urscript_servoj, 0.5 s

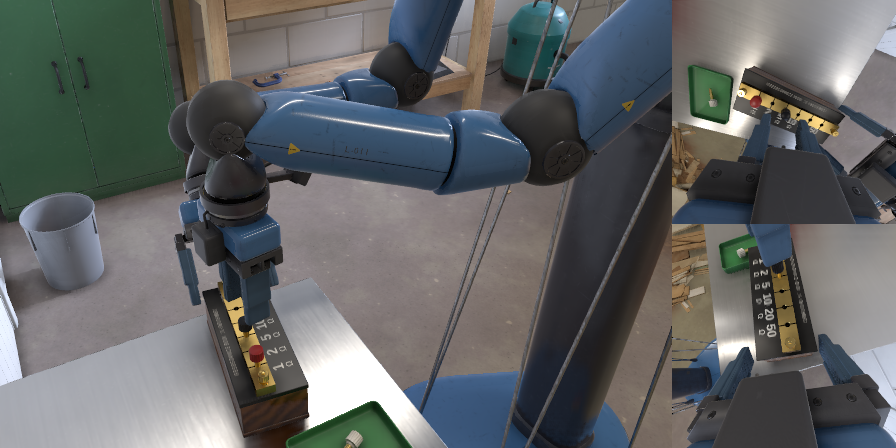R joints 10 12 81 42 -90 -86, 536 -148 915, 16 65 -74, 97 -24 0, 94. L joints -28 34 69 0 -103 29, 569 -43 987, 0 0 -100, 2 -100 0, 38. Torso joints 788. Base. Camera 794 454 1472, -47 -67 -58, -82 57 0
servoj([0.1827, 0.2011, 1.4136, 0.7334, -1.5642, -1.4986]) # right
rq_move(0) # right
servoj([-0.4875, 0.5969, 1.2086, -0.0027, -1.8021, 0.5059]) # left
rq_move(153) # left
set_torso([0.788])
set_base([0.000, 0.000, 0.0000])

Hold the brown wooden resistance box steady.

servoj([0.1741, 0.2045, 1.3750, 0.7319, -1.5294, -1.5161]) # right
servoj([-0.4875, 0.5972, 1.2076, -0.0026, -1.8018, 0.5058]) # left
set_base([0.000, 0.000, 0.0002])
